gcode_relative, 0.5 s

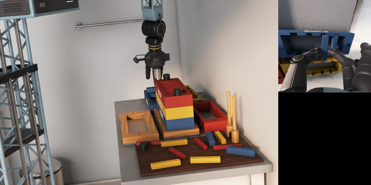R 424 431 88, -7 14 -99, -41 90 16, 16, tips 0 -21 176, 30 114 165, 0 19 178, -30 115 165. Base. Camera 1042 -1423 537, -35 91 -24, 94 33 -9

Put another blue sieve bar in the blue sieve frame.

G91 G1 X0.4 Y0.2 Z-9.7 A0.1 B-0.3 C0.0 S1.1
